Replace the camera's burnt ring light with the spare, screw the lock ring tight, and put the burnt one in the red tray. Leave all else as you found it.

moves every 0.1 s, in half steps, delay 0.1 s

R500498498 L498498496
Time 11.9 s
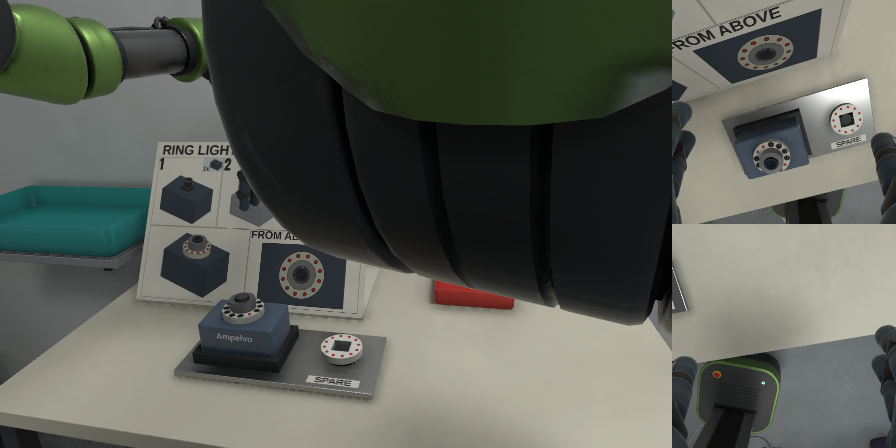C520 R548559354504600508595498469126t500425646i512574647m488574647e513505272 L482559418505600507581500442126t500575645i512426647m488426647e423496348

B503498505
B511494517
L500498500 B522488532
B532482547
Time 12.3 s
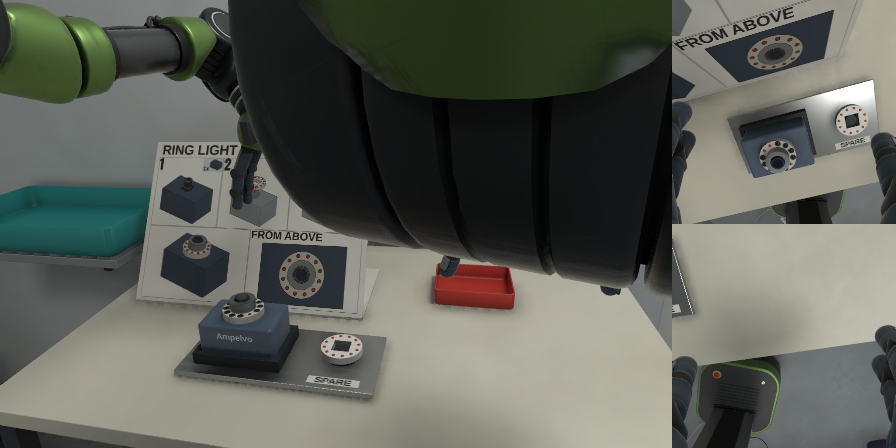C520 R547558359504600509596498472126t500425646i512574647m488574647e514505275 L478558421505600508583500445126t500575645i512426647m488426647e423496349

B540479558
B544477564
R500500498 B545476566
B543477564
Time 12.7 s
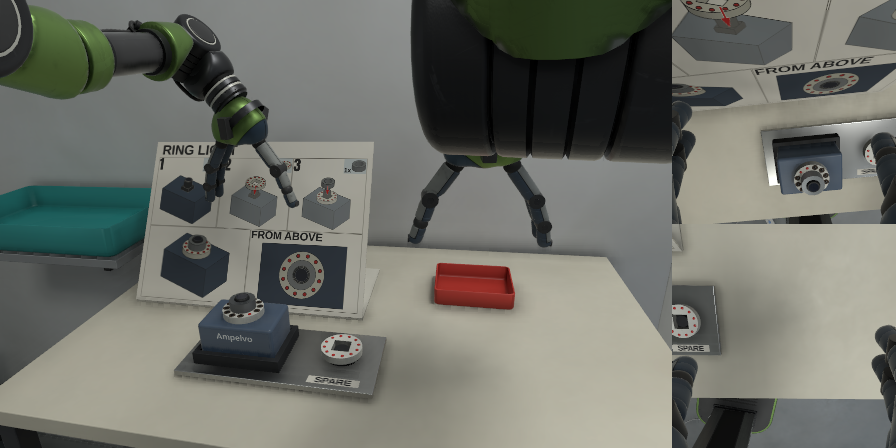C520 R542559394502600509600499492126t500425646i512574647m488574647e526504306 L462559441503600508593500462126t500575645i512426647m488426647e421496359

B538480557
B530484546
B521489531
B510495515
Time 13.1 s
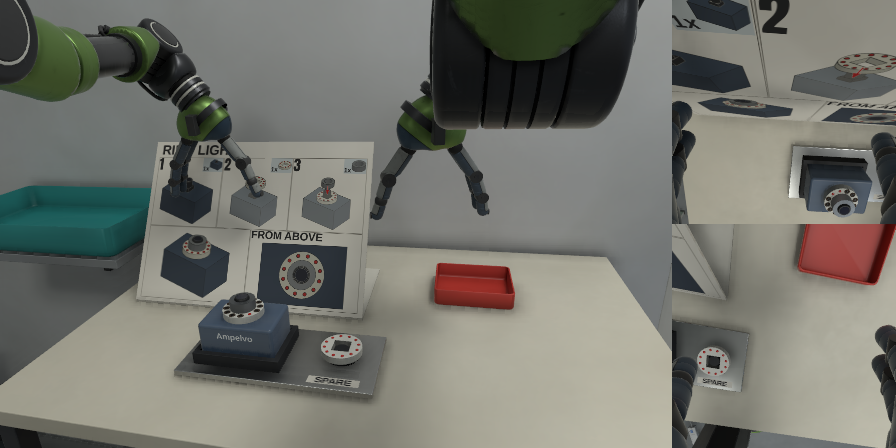C520 R533559414501600509600499505126t500425646i512574647m488574647e529505323 L448559450502600509597500475126t500575645i512426647m488426647e418497362

hold
hold
hold
hold
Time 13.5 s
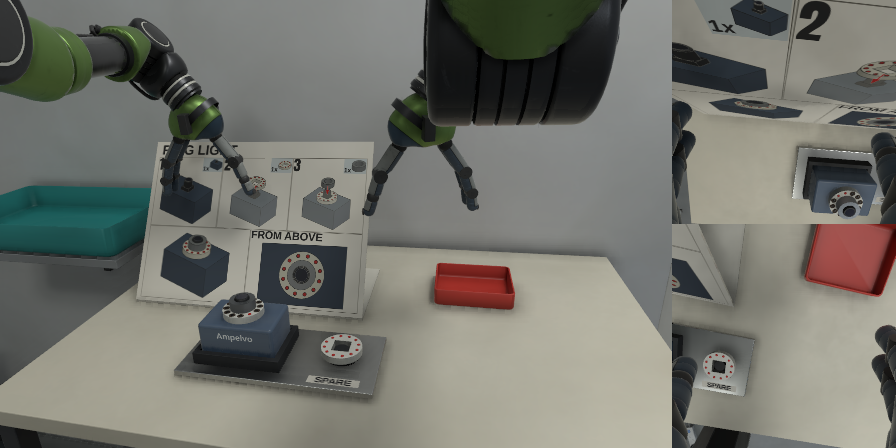C520 R531558415501600510600498507126t500425646i512574647m488574647e529505327 L446558450502600509597500477126t500575645i512426647m488426647e417497363

L503502503
hold
hold
hold
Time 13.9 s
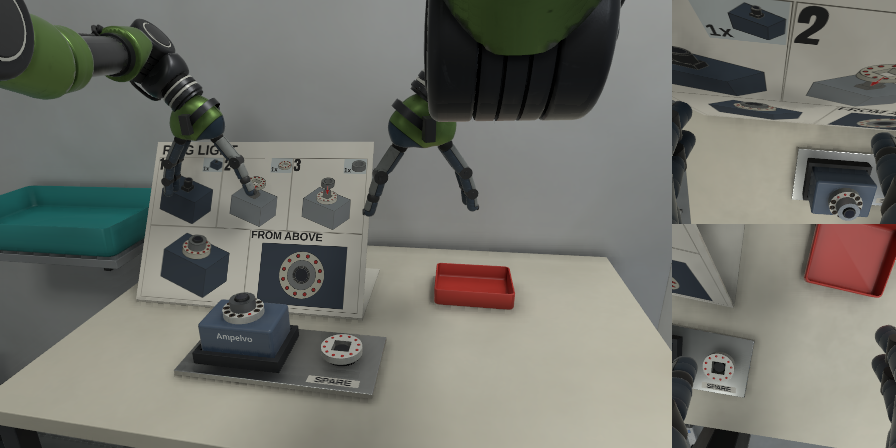C520 R532559416501600509600498507126t500425646i512574647m488574647e529505327 L446559451502600509597500476126t500575645i512426647m488426647e417496364

hold
L510498470500494500500t500493500i500507500m500507500
L522504444498486499500t500488500i500512500m500512500
L537510413496478501500t500488500i500512500m500512500
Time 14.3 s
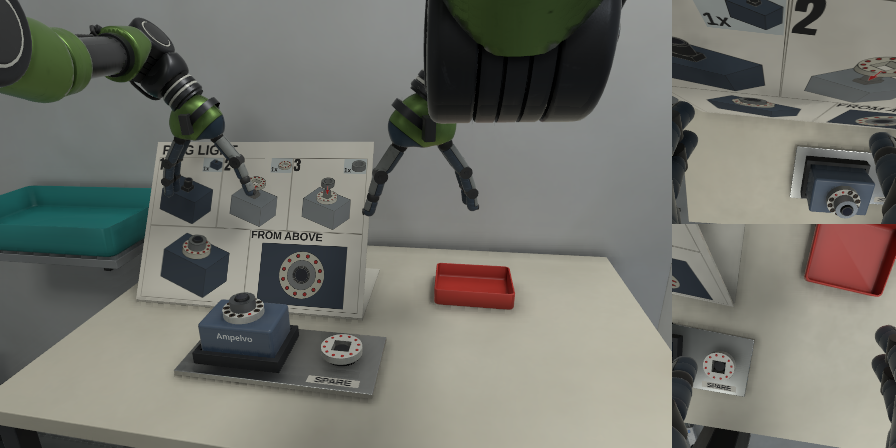C520 R531559416501600509600498507126t500425646i512574647m488574647e529505327 L448559447502600508598500480119t500569646i512433647m488433647e418500359

L544510392494472500500t500489500i500511500m500511500
L551510377494470500500t500498500i500501500m500501500
L552510373494468500500t500487501i500510501m500510501
L551514375494466500500t500496500i500504500m500504500
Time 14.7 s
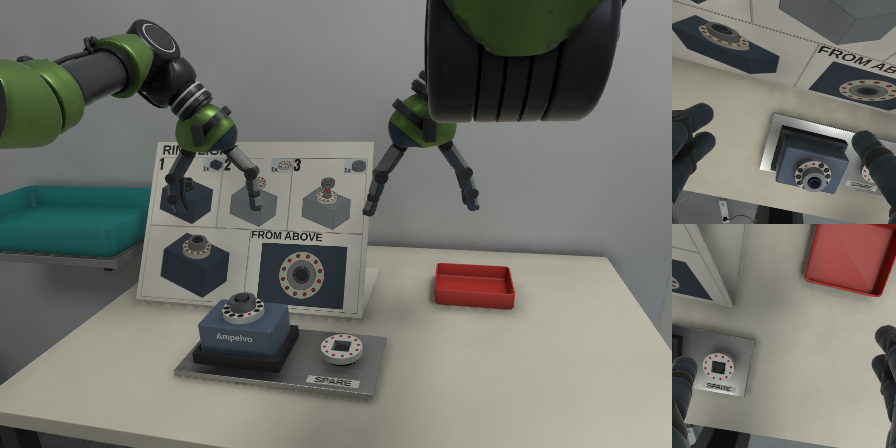C520 R532559416501600509600498507126t500425646i512574647m488574647e529505327 L456561427500600505600500498101t500559646i512441647m488441647e419513340

L547516382492462500500
L544522392492466498500t500497500i500502500m500502500
L538528407494472498500t500484499i500511500m500511500
L529538425t500497500i500502500m500502500
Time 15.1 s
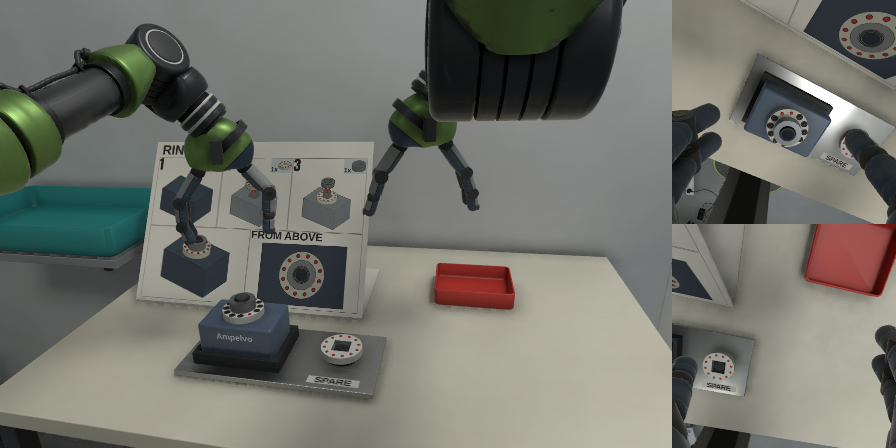C520 R532559416501600509600498507126t500425646i512574647m488574647e529505327 L464565407500600501598500519086t500551646i512448647m488448647e418520322

L519544445t500505499i500498499m500498499
L511532468
hold
hold
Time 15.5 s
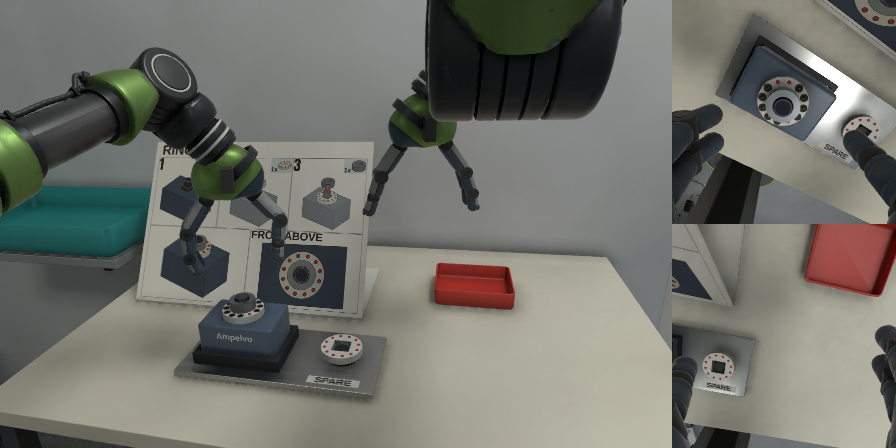C520 R532559416501600509600498507126t500425646i512574647m488574647e529505327 L467571400500600500598500522091t500555645i512447646m488447646e417522316

Li500499500m500499500
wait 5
L499498498
hold
hold
R501496498
R501488498e501488504 L501500498e501490502
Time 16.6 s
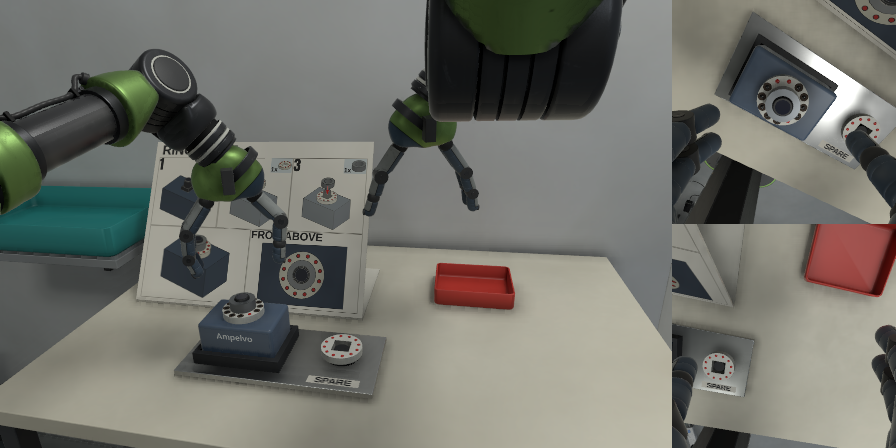C520 R532559416501600509600498507126t500425646i512574647m488574647e529505327 L467571400500600500598500521093t500555645i512446646m488446646e417522316

R499478498e501478504 Le501480502
R499470498e501466504 Le501468502
R499464498e501460504 Le501462502
R499458498e501454504 Le501458502
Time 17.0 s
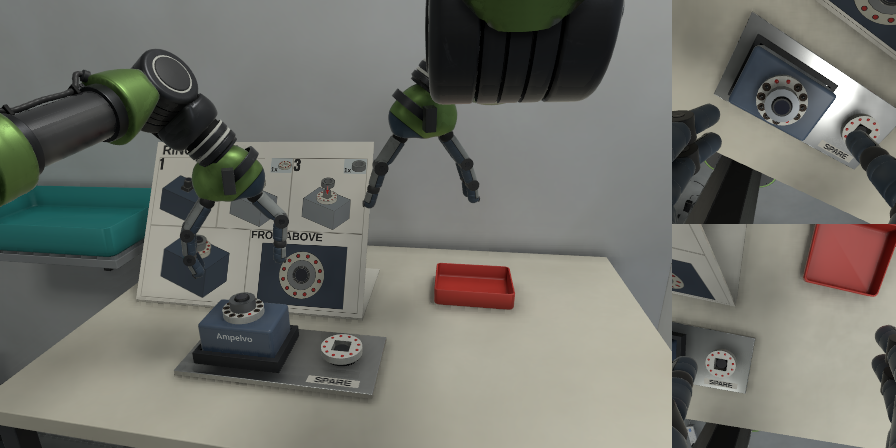C520 R532554416501600509600498507126t500425646i512574647m488574647e529500327 L467571400500600500598500521093t500555645i512446646m488446646e417517316

R499456498e501452504 Le501456502
R499456498e501454504 Le501458502
R501462498e501460504 L499498498e501462504
R501470498e501468504 Le501470504
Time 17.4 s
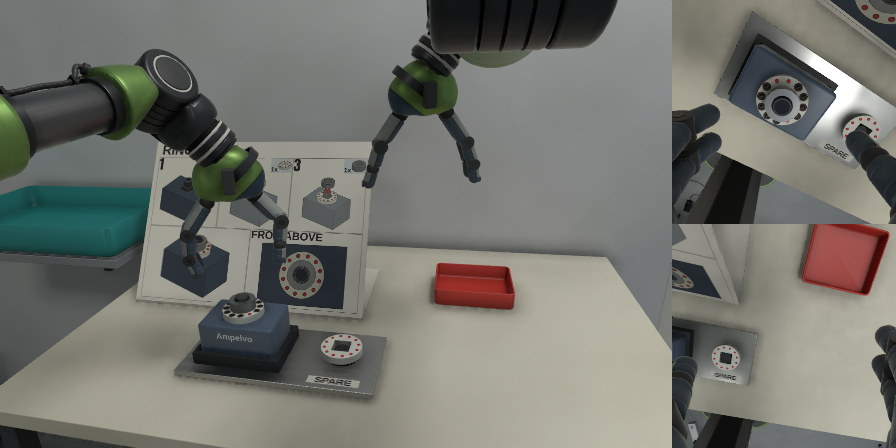C520 R532547416501600509600498507126t500425646i512574647m488574647e529493327 L467571400500600500598500521093t500555645i512446646m488446646e417510316

R501482498e501478504
R499490498
R499496498
hold
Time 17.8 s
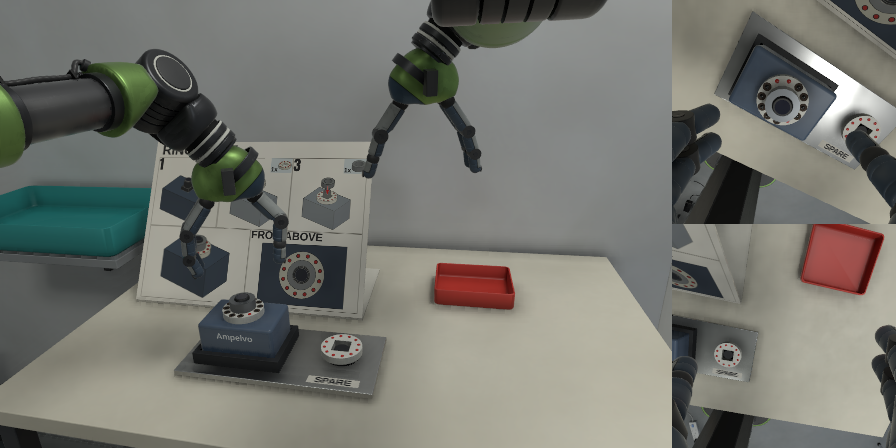C520 R532545416501600509600498507126t500425646i512574647m488574647e529490327 L467571400500600500598500521093t500555645i512446646m488446646e417508316

hold
L500510500500512500500t500492500i500508500m500508500
L500520500500526500500t500487500i500512500m500512500
L499530502500534500500t500488500i500512500m500512500
L498532501500538500500t500488500i500512500m500512500
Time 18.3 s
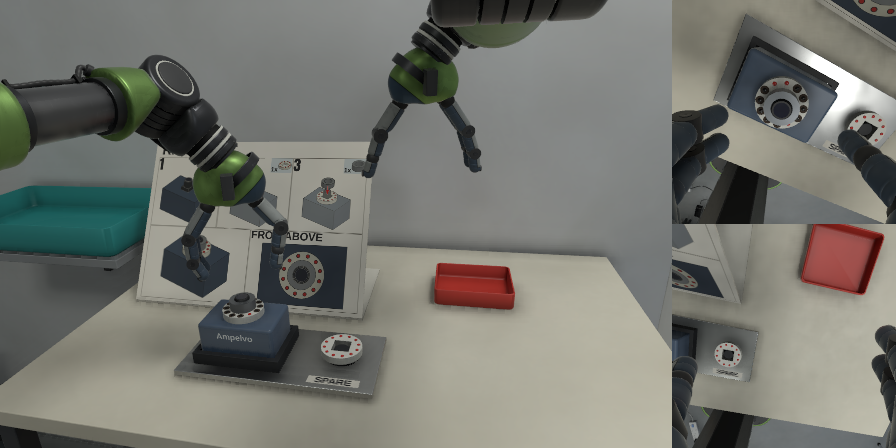C520 R532545416501600509600498507126t500425646i512574647m488574647e529490327 L467574400500600500600500509072t500545645i512455646m488455646e418507318

L498530501500538500500t500488500i500512500m500512500
L498526499500538500500t500488500i500512500m500512500
L499526498500538500500t500496500i500503500m500503500
L501524498500538500500t500487497i500511498m500511498
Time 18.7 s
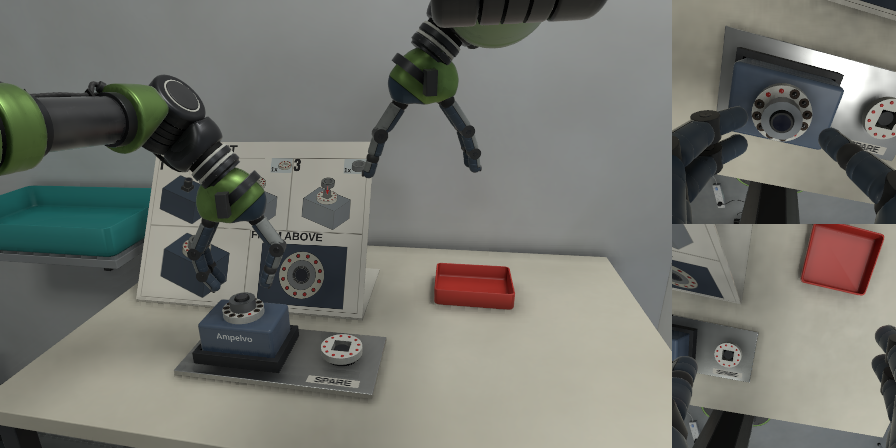C520 R532545416501600509600498507126t500425646i512574647m488574647e529490327 L467580401500600500599500485048t500533645i512467647m488467647e419506323

L501526498498538499500t500498500i500502500m500502500
L501524498498538499500t500488497i500510498m500510498
L499516498500538500500t500503501i500499501m500499501
L499508498500538500500
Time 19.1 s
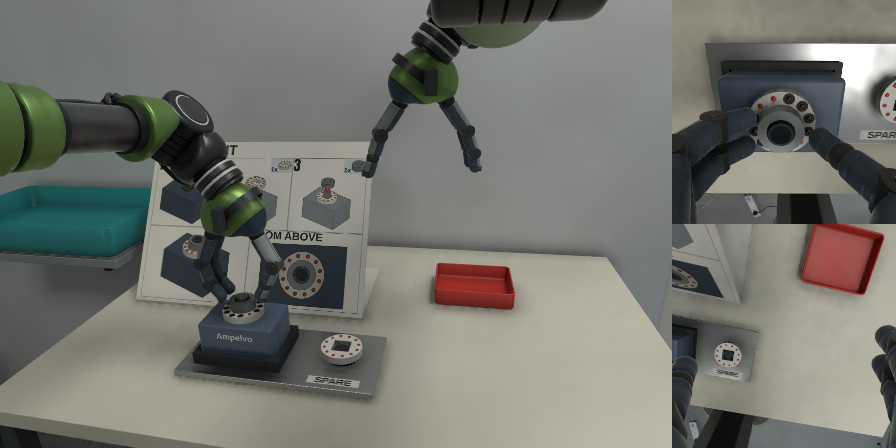C520 R532545416501600509600498507126t500425646i512574647m488574647e529490327 L467584401500600500594500465035t500525644i512473645m488473645e421504328

L499502498500538500500t500506502
L499500498500538500500
L499500496500538500500
L499500498500538500500
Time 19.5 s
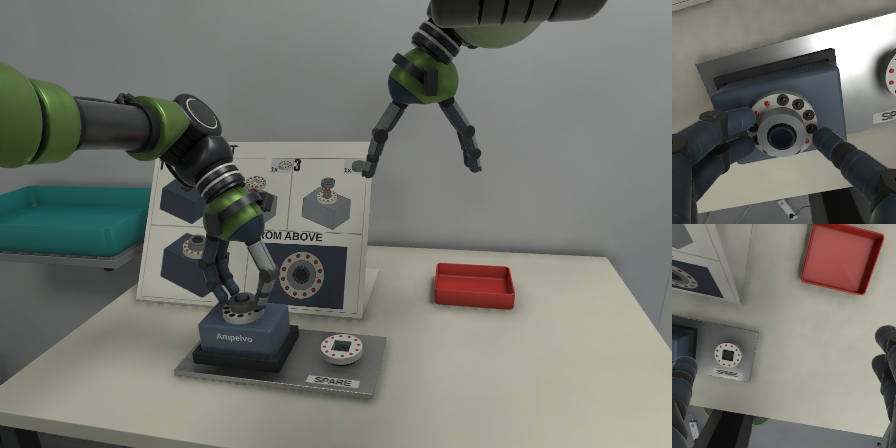C520 R532545416501600509600498507126t500425646i512574647m488574647e529490327 L467585400500600500581500441042t500530646i512471647m488471647e423501334

L499500498500538500500
L499498498500538500500
L499500498500538500500
L501500498500538500500
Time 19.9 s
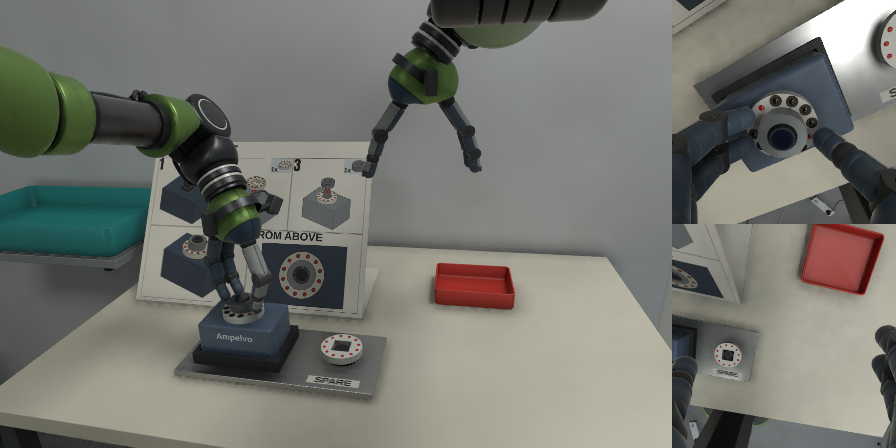C520 R532545416501600509600498507126t500425646i512574647m488574647e529490327 L467585400500600500565500424042t500530646i512471647m488471647e425499338

L499500498500538500500
L499500496499536502500
L499498498498526501500
hold
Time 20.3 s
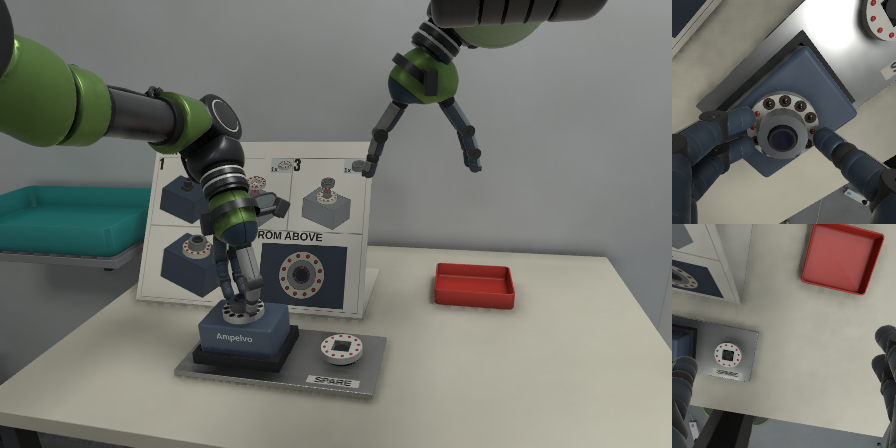C520 R532545416501600509600498507126t500425646i512574647m488574647e529490327 L467586400500600500547500412042t500530646i512471647m488471647e428497341

hold
L499498498
hold
Lt500496500i500504500m500504500
L499498496502500499500t500491500i500508500m500508500
L499500496t500492498i500506499m500506499
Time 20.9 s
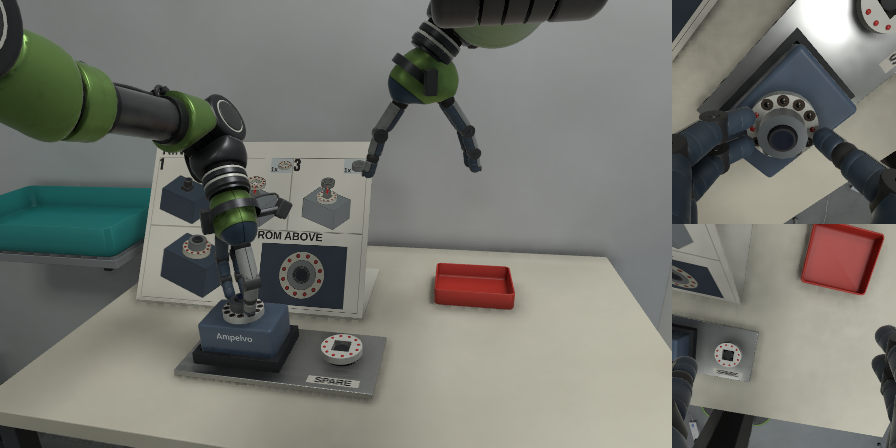C520 R532545416501600509600498507126t500425646i512574647m488574647e529490327 L467585400500600499545499411041t500530646i512471647m488471647e428496342

L499500496502498499500t500497500i500502500m500502500
L499498498502498501500t500499500i500501500m500501500
Lt500488497i500509498m500510498
Lt500477491i500518494m500518494
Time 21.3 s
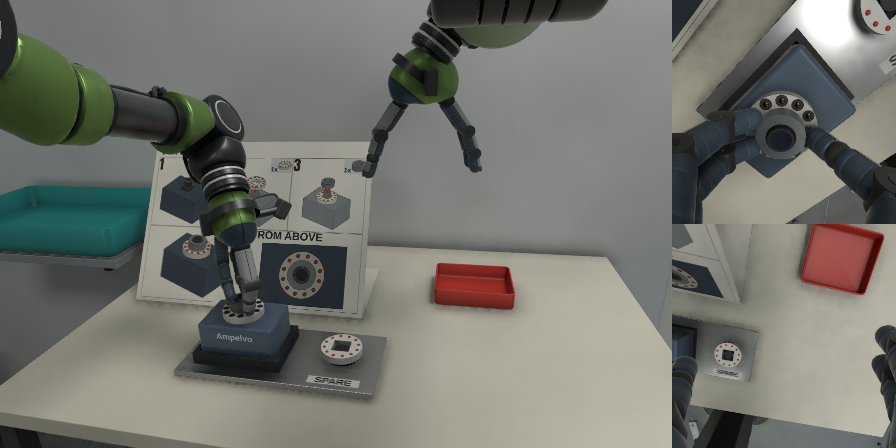C520 R532545416501600509600498507126t500425646i512574647m488574647e529490327 L467585400500600501546500411031t500524645i512476647m488476647e427497341

Lt500471486i500523491m500523491
L501498498500498500500
Li500523492m500522492
L500496500500494500500
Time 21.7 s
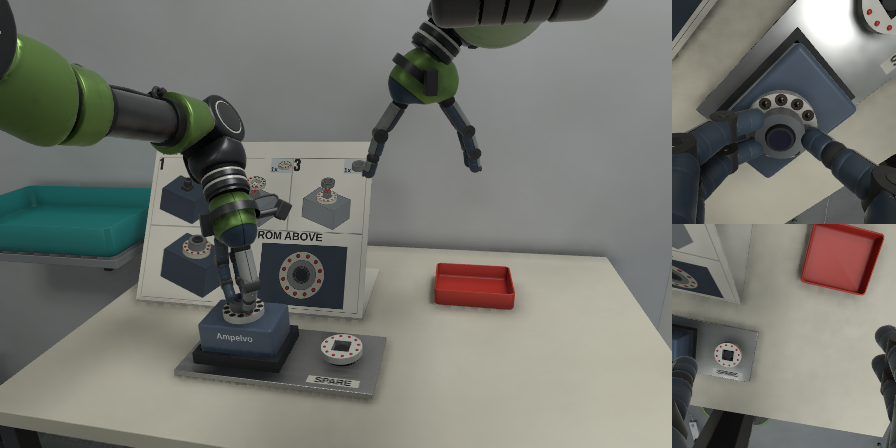C520 R532545416501600509600498507126t500425646i512574647m488574647e529490327 L467586400500600501547501412026t500521644i512478646m488478646e427497341

L500496500500480500500
L500496500501458498500
L501498498501428498500
L499498498500402500500
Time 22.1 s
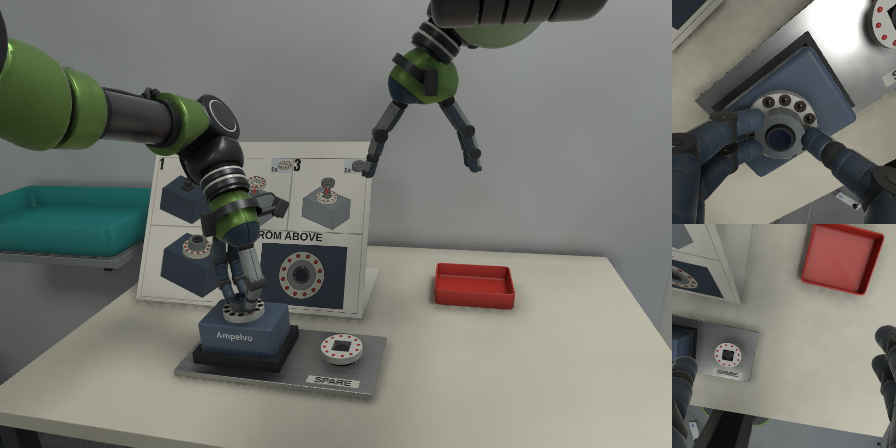C520 R532545416501600509600498507126t500425646i512574647m488574647e529490327 L467586400500600501566501424026t500521644i512478646m488478646e425499337

L499498498500388500500
L499498498501382498500
L498498499501380498500
L499496498501380498500
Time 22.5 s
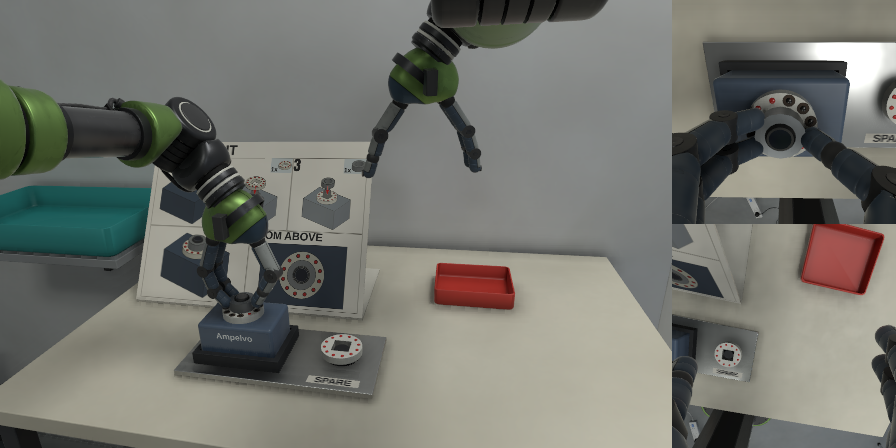C520 R532545416501600509600499507126t500425646i512574647m488574647e529490327 L467586400499600500599501486026t500521644i512478646m488479646e420505325

L499496498502380499500
L499498498502382499500
L499498498502388499500
L499496498502396501500
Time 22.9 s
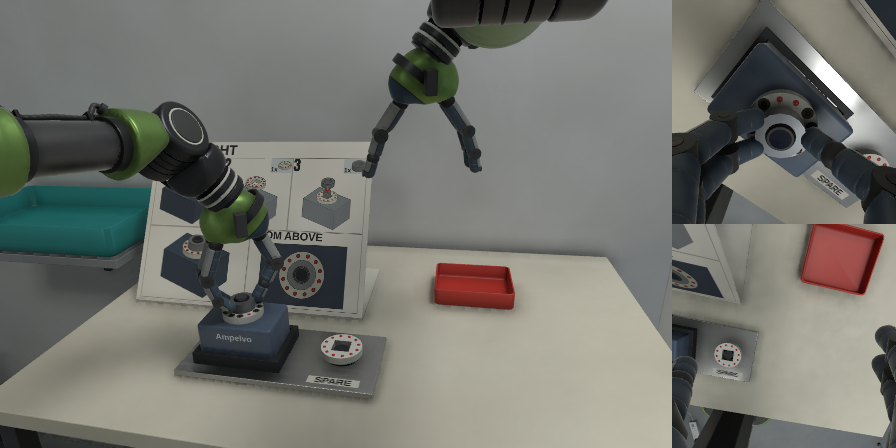C520 R532545416501600509600498507126t500425646i512574647m488574647e529490327 L467586400499600499583501556026t500521644i512478646m488479646e417508315

L501496498502422499500
L501496498504456499500
hold
hold
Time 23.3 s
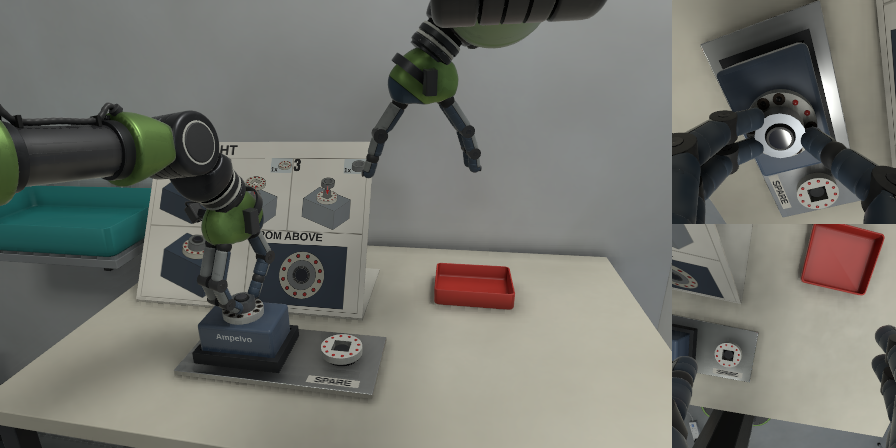C520 R532545416501600509600498507126t500425646i512574647m488574647e529490327 L467585400500600500559500581026t500521644i512478646m488478646e417508312

Lt500474488i500524490
L500498500500500500500t500475489i500523491m500521492
Lt500488496i500511497m500510497
L499498498500502500500t500501500i500500501m500500501
L499496496500514500500t500501500i500498500m500498500
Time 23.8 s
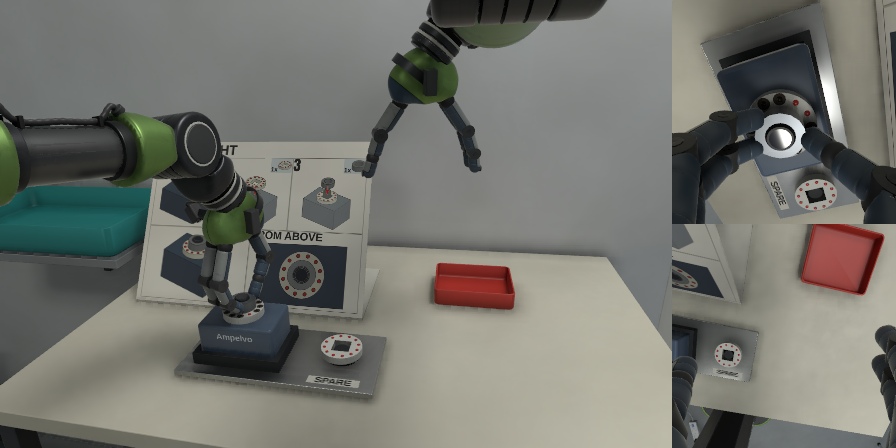C520 R532545416501600509600498507126t500425646i512574647m488574647e529490327 L467586401499600500559500581026t500521644i512478646m488478646e417508312

L499498496500534500500t500502500i500497500m500497500
L499500498499562502500t500503499i500496499m500496499
L499500498500588500500t500505500i500495500m500494500
L501498498500608500500t500506500
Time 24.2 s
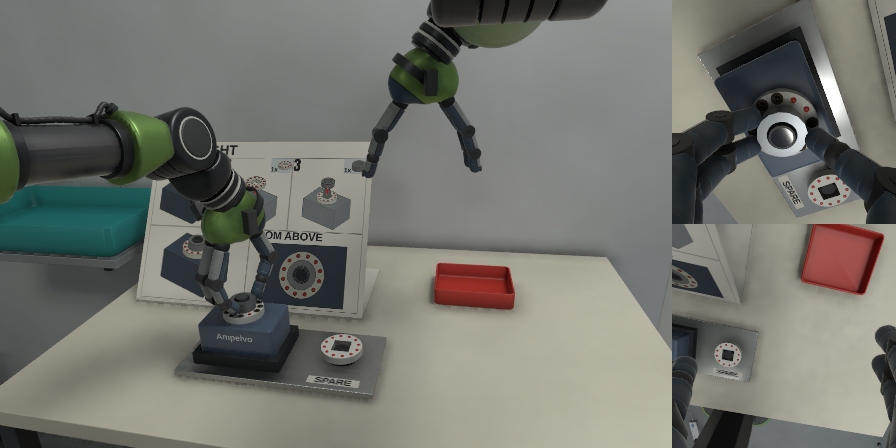C520 R532545416501600509600498507126t500425646i512574647m488574647e529490327 L467585400498600500577501563034t500525644i512474646m488475646e417508314

L501498498501622498500t500504501
L501498498501630498500
L501498498499634498500
L501498498498634499500
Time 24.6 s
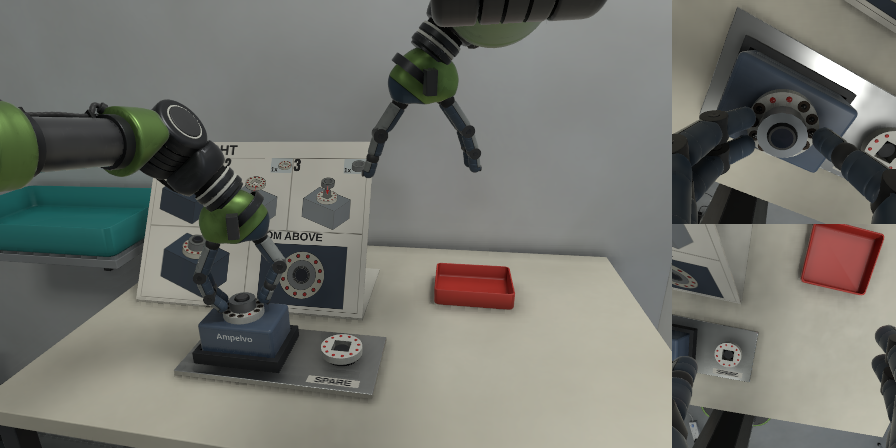C520 R532545416501600509600498507126t500425646i512574647m488574647e529490327 L467586400499600501600501494042t500530645i512471647m488471646e420505324

L499496498498634499500
L497498497498634501500
L497498497498634501500
L497496497498634501500
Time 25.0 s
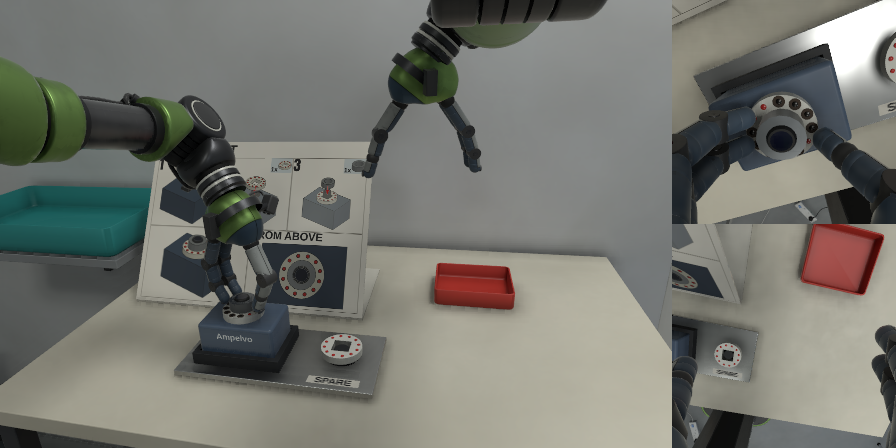C520 R532545416501600509600498507126t500425646i512574647m488574647e529490327 L467586400501600502563501422042t500530645i512471647m488471646e426498339

L497496495499634502500
L497496495499634504500
L497498495499634504500
L497496497499634504500
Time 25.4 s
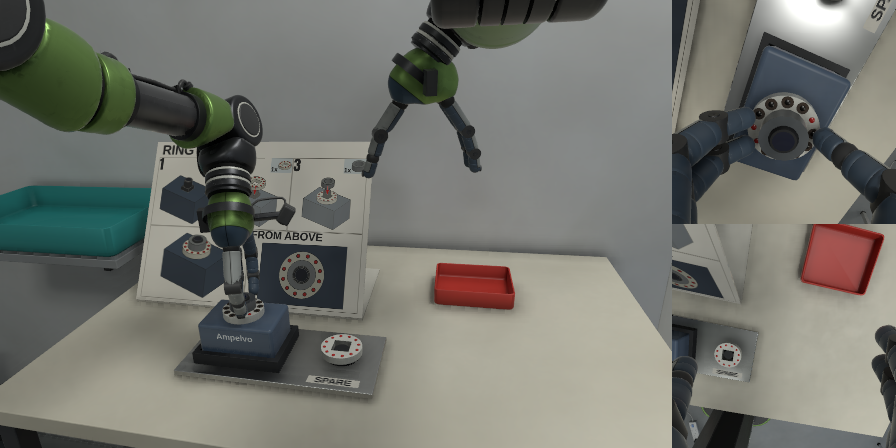C520 R532545416501600509600498507126t500425646i512574647m488574647e529490327 L467586400502600501485501401042t500530645i512471647m488471646e435491347

L496496499501634502500
L496496499501634502500
L496498499501636502500
L496498499501636502500
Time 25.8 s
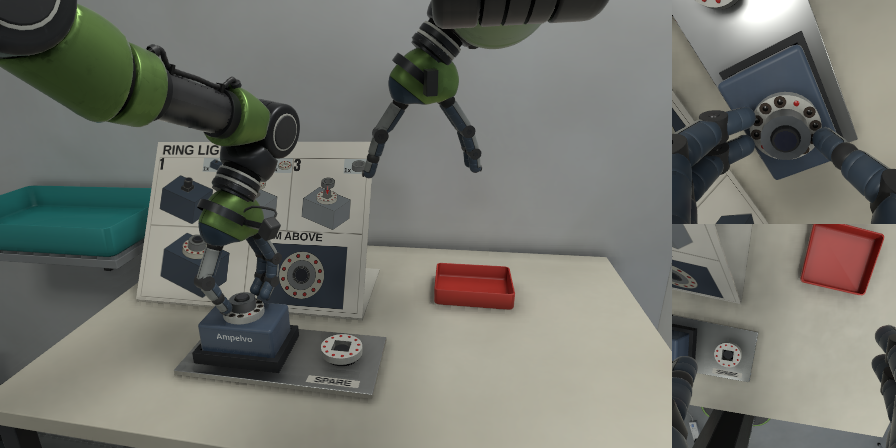C520 R532545416501600509600498507126t500425646i512574647m488574647e529490327 L467585400502600499417501444042t500530645i512471647m488471646e438493342

L496498499503634503500
L498498499504634501500
L498498499504634501500
L498498499504634501500
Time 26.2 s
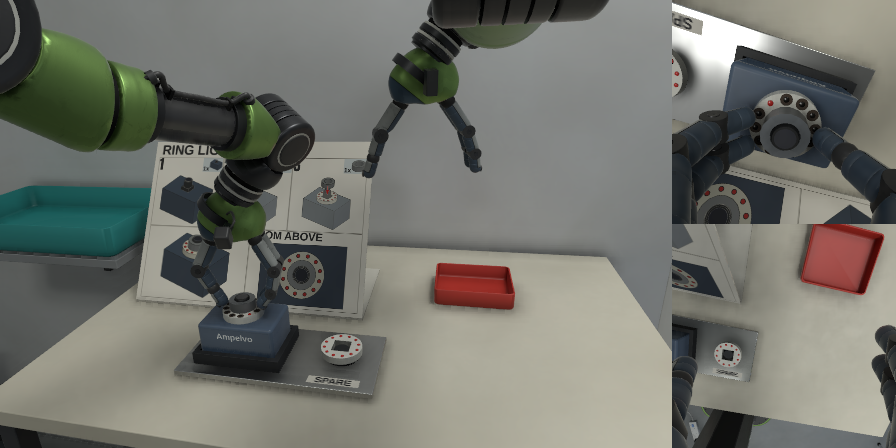C520 R532545416501600509600499507126t500425646i512574647m488574647e529490327 L467585400501600498403502524042t500530645i512471647m488471646e434501330

L498498499504634501500
L498500499502634501500
L498498499502636499500
L500498500502632499500
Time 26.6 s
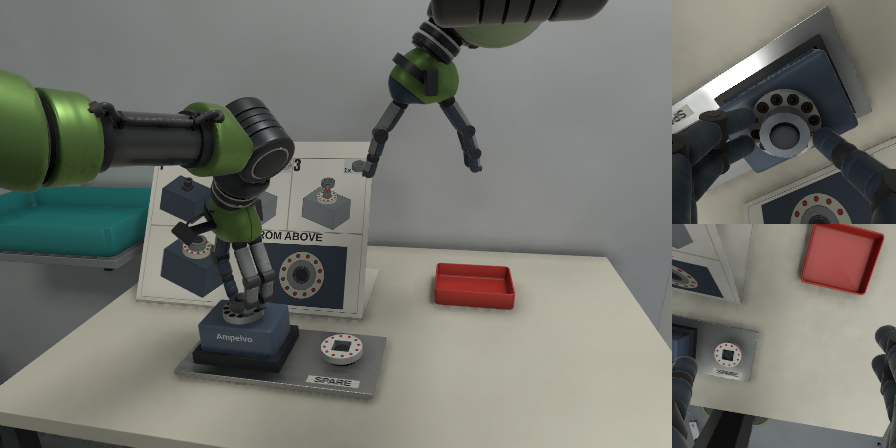C520 R532545416501600509600499507126t500425646i512574647m488574647e529490327 L467585400500600498443502582042t500530645i512471647m488471646e427505320

L500498500503620497500
L500498500503608497500
L500498500503578497500
L501498502505544497500
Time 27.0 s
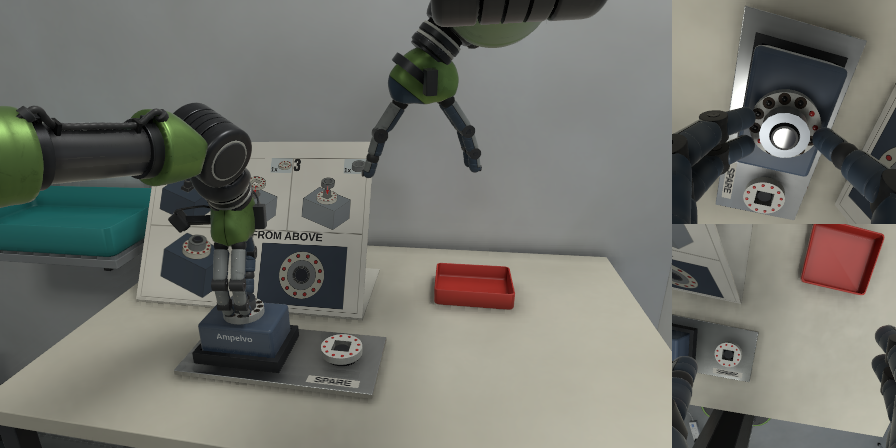C520 R532545416501600509600498507126t500425646i512574647m488574647e529490327 L467585400499600498523502597042t500530645i512471647m488471646e419508312

hold
hold
L499498498
Lt500499500i500502500m500501500
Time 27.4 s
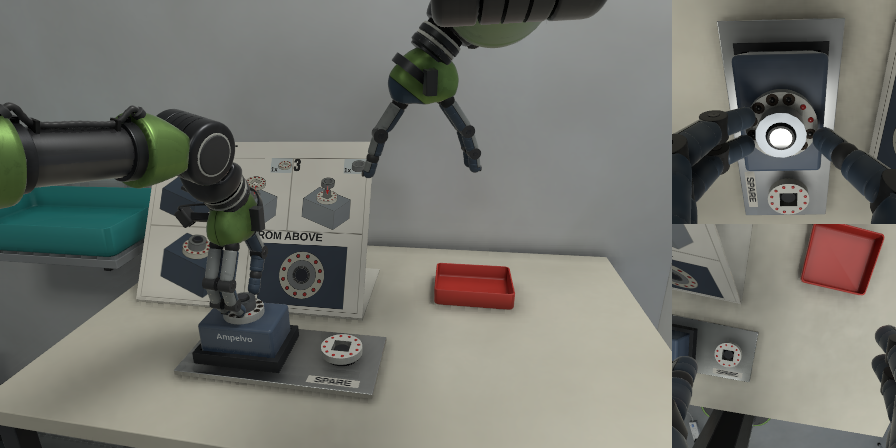C520 R532545416501600509600498507126t500425646i512574647m488574647e529490327 L467585401499600500534500594042t500530645i512471647m488471646e418508312

Lt500491500i500510500m500510500
L498498499501498498500t500498500i500502500m500502500
Li500501500
Lt500496500i500506500m500501500
